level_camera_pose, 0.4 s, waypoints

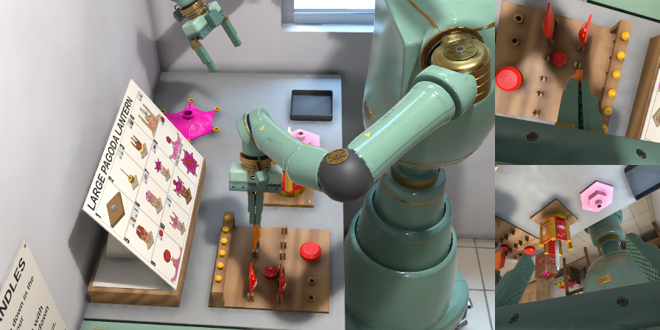R -106 924 1348, 47 85 -24, 48 -2 88, 110. L -37 1065 922, -6 93 -37, -99 -2 10, 2. Base. Camera 1220, -4 70 71, 100 5 0
R474731587547585476548498588110 L491766481494593463401498510002 B500500500

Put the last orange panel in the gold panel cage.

L508752513496593463400500510000
